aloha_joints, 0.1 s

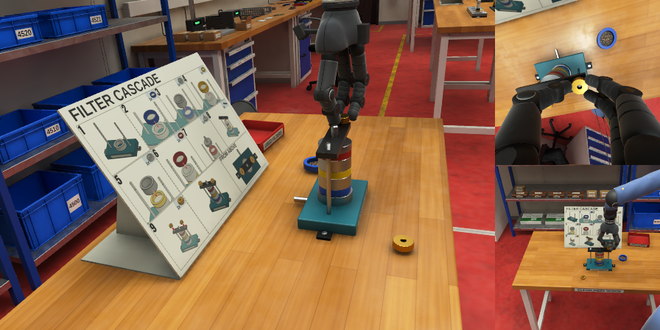R joints 127 23 -133 104 -56 26 -57, 774 -133 1012, 0 0 -100, -73 -68 0, 21, tips 0 -21 176, 15 22 177, -15 23 178. Torso joints 657. Base. Camera 1040 574 1254, -11 -90 -41, -98 16 -9
[2.216, 0.400, -2.324, 1.817, -0.982, 0.454, -0.996, 0.14, 0.000, -0.021, 0.176, 0.015, 0.022, 0.177, -0.015, 0.023, 0.178, 0.657, 0.000, 0.000, 0.000]

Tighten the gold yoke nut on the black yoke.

[2.182, 0.425, -2.268, 1.809, -1.043, 0.435, -0.565, 0.04, 0.000, -0.013, 0.173, 0.015, 0.016, 0.175, -0.015, 0.015, 0.176, 0.657, 0.000, 0.000, 0.000]
